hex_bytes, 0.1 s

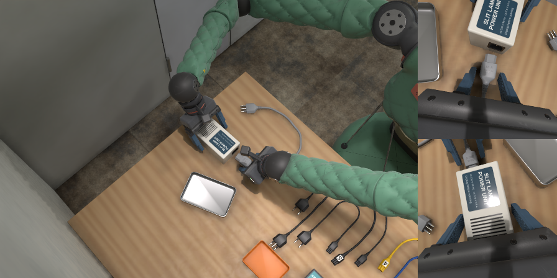R -41 1475 636, 36 86 -36, -71 0 -71, 95. L 71 1487 546, -38 85 36, 65 -3 76, 46. Camera 1506, -3 92 39, 100 3 0

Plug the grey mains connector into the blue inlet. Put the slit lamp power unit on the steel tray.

8068078038008008008067FE800809800800800F25
